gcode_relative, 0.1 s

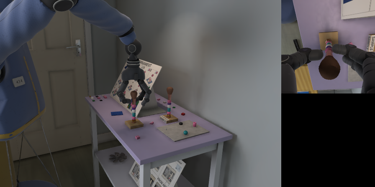R 693 -10 119, -1 0 -100, 92 40 -1, 31, tips 0 -22 159, 15 17 162, -15 46 173. Base. Camera 821 -1088 508, -8 95 -30, 100 9 0

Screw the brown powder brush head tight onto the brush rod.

G91 G1 X0.5 Y-0.5 Z-0.1 A0.0 B0.0 C0.0 S28.4
M100 (middle) 0.0 -6.7 -5.4
